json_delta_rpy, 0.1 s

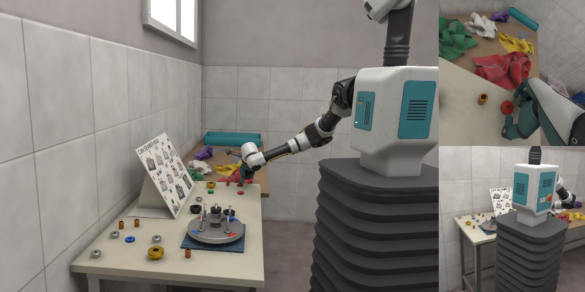R 259 -694 862, 15 -5 -99, -33 -94 0, 27, tips 16 18 106, 16 76 108, 6 44 74, -10 40 66, -22 39 59. Base. Camera 635 872 1379, -16 -97 -20, -99 16 2

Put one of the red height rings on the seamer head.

{"arm": {"position": {"x": 0.7, "y": -0.9, "z": -4.3}, "grip": 0.23, "thumb": {"thumb_x": 1.1, "thumb_y": 5.1, "thumb_z": 0.0}, "index": {"index_x": 1.0, "index_y": -6.6, "index_z": 0.7}}}
